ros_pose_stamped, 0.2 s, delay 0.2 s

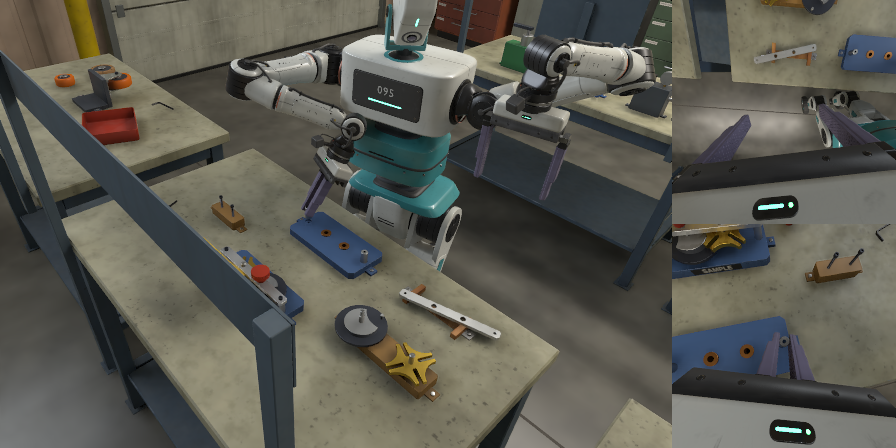R 354 -89 60, 39 -26 -88, -54 -84 0, 17. L 297 393 313, 0 0 -100, 0 -100 0, 128. Base. Camera 1233 588 862, -66 -44 -61, -58 82 3
right_pose: {position: {x: 0.3542, y: -0.0891, z: 0.0596}, orientation: {x: 0.931, y: -0.272, z: 0.232, w: 0.070}}
right_gripper: {position: 0.0166}
left_pose: {position: {x: 0.2966, y: 0.3930, z: 0.3126}, orientation: {x: -1.000, y: 0.000, z: -0.001, w: 0.000}}
left_gripper: {position: 0.1280}
base: {forward: 0.0000, left: 0.0000, turn_left: 0.000}

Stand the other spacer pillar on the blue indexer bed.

right_pose: {position: {x: 0.3541, y: -0.0883, z: 0.0500}, orientation: {x: 0.931, y: -0.272, z: 0.232, w: 0.070}}
right_gripper: {position: 0.0000}
